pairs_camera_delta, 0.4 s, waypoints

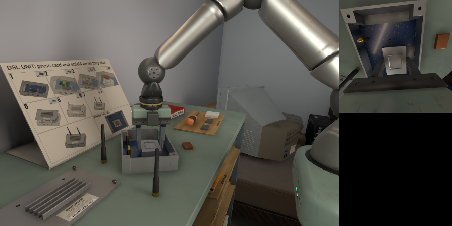R -59 98 697, -4 96 28, 98 -2 21, 57. Base. Camera 322, 4 -96 -28

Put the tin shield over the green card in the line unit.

position x=+1 y=-15 z=-4 grip=+17 | base forward=+0 left=+0 turn_left=+0.0
